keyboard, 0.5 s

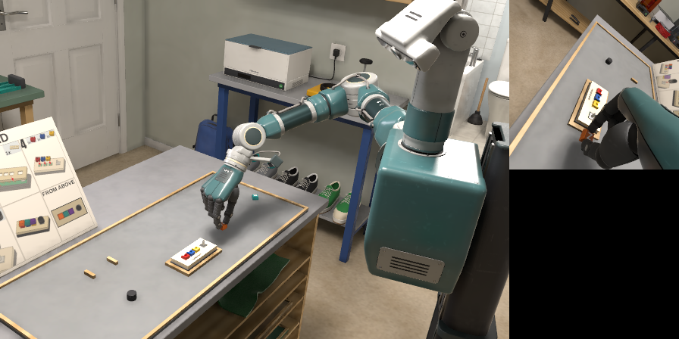R -23 688 1114, 0 100 -1, -61 -1 -80, 4, tips 15 33 124, 16 58 125, 7 45 63, -10 43 56, -22 42 51. Base. Camera 762, 4 43 90, 100 -8 0

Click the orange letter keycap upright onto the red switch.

> a43 s54 q53 x4
